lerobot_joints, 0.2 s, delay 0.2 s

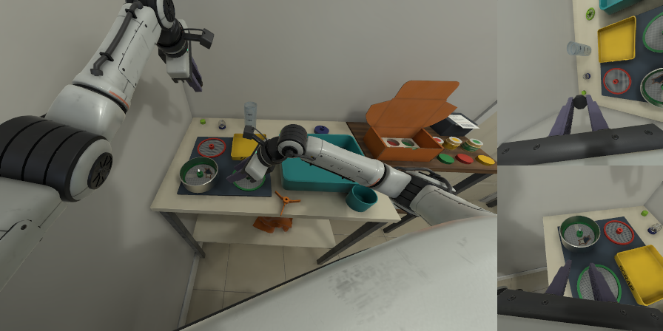R joints 38 44 -48 116 -127 66 9, 499 -96 101, 43 46 -78, 73 -69 -1, 42. L joints 86 -16 -28 32 22 -76 104, 742 -51 318, 60 -22 -77, -75 21 -63, 30. Torso joints 387. Camera 144 -25 554, 62 -21 -75, -32 -95 0
{"right_j1.pos": 38.4, "right_j2.pos": 43.6, "right_j3.pos": -48.4, "right_j4.pos": 116.0, "right_j5.pos": -126.8, "right_j6.pos": 66.3, "right_j7.pos": 8.8, "right_grip.pos": 33, "left_j1.pos": 86.0, "left_j2.pos": -16.3, "left_j3.pos": -28.3, "left_j4.pos": 32.2, "left_j5.pos": 22.4, "left_j6.pos": -76.0, "left_j7.pos": 104.4, "left_grip.pos": 23, "t1.pos": 387.4}

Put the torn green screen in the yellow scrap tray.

{"right_j1.pos": 46.2, "right_j2.pos": 28.5, "right_j3.pos": -52.7, "right_j4.pos": 98.4, "right_j5.pos": -127.0, "right_j6.pos": 64.4, "right_j7.pos": 0.7, "right_grip.pos": 33, "left_j1.pos": 86.0, "left_j2.pos": -16.3, "left_j3.pos": -28.3, "left_j4.pos": 32.3, "left_j5.pos": 22.4, "left_j6.pos": -76.0, "left_j7.pos": 104.4, "left_grip.pos": 0, "t1.pos": 387.4}
